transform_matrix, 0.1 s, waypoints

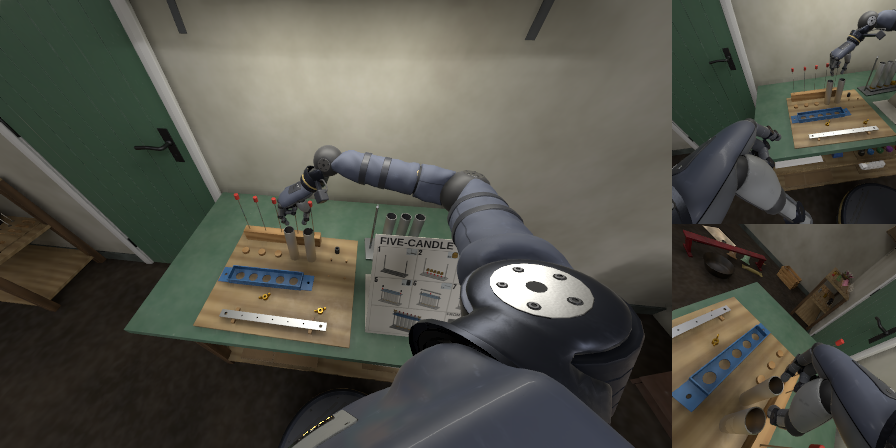R 568 -211 202, 1 -1 -100, 53 85 0, 21, tips 15 22 124, 15 72 126, 6 43 72, -10 41 64, -22 39 58. L 401 342 332, -25 -43 -87, -87 50 0, 72, tips 15 12 123, 16 -105 124, 6 -43 74, -10 -40 66, -22 -39 60. Base. Head -35 47. Camera 116 -45 690, 56 -39 -73, -57 -82 0
right matrix: -0.848 0.529 0.013 0.568 0.529 0.848 -0.006 -0.211 -0.014 0.002 -1.000 0.202; gripper: 0.021; thumb: 0.015 0.022 0.124; index: 0.015 0.072 0.126; middle: 0.006 0.043 0.072; ring: -0.010 0.041 0.064; little: -0.022 0.039 0.058
left matrix: -0.432 -0.867 -0.248 0.401 -0.753 0.498 -0.431 0.342 0.497 0.000 -0.868 0.332; gripper: 0.072; thumb: 0.015 0.012 0.123; index: 0.016 -0.105 0.124; middle: 0.006 -0.043 0.074; ring: -0.010 -0.040 0.066; little: -0.022 -0.039 0.060
base: 0.000 0.000 0.000
head: -0.609 0.820

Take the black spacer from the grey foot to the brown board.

right matrix: -0.919 0.393 0.023 0.519 0.393 0.920 -0.009 -0.262 -0.025 0.001 -1.000 0.225; gripper: 0.022; thumb: 0.015 0.021 0.124; index: 0.015 0.071 0.126; middle: 0.006 0.044 0.074; ring: -0.010 0.040 0.065; little: -0.021 0.039 0.060
left matrix: -0.428 -0.871 -0.243 0.401 -0.759 0.492 -0.427 0.341 0.491 0.002 -0.871 0.332; gripper: 0.071; index: 0.016 -0.106 0.124
base: 0.000 0.000 -0.001
head: -0.598 0.820
